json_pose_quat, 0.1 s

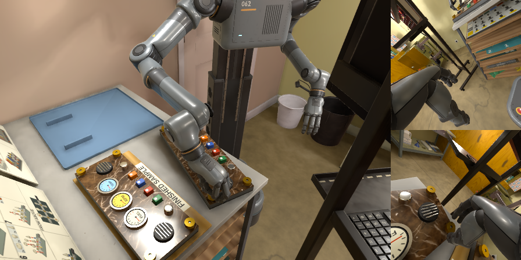R 603 -317 942, 1 -2 -100, 73 68 -1, 34, tips 17 21 124, 26 72 125, 6 72 125, -13 40 66. L 251 250 842, 0 0 -100, -87 50 0, 80, tips 17 2 123, 28 -94 124, 6 -95 125, -17 -96 121. Base. Camera 1065 -492 1533, -77 20 -60, 24 97 1
{"right": {"position": [0.603, -0.317, 0.942], "rotation": [0.008, 0.398, 0.917, -0.010], "gripper": 0.034, "thumb": [0.017, 0.021, 0.124], "index": [0.026, 0.072, 0.125], "middle": [0.006, 0.072, 0.125], "ring": [-0.013, 0.040, 0.066]}, "left": {"position": [0.251, 0.250, 0.842], "rotation": [0.001, 0.501, -0.866, 0.002], "gripper": 0.080, "thumb": [0.017, 0.002, 0.123], "index": [0.028, -0.094, 0.124], "middle": [0.006, -0.095, 0.125], "ring": [-0.017, -0.096, 0.121]}, "base": [0.000, 0.000, 0.000]}

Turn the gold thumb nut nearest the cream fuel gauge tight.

{"right": {"position": [0.604, -0.317, 0.943], "rotation": [0.004, 0.195, 0.981, -0.005], "index": [0.026, 0.071, 0.125]}, "left": {"position": [0.252, 0.250, 0.842], "thumb": [0.016, 0.001, 0.123], "ring": [-0.016, -0.095, 0.121]}}
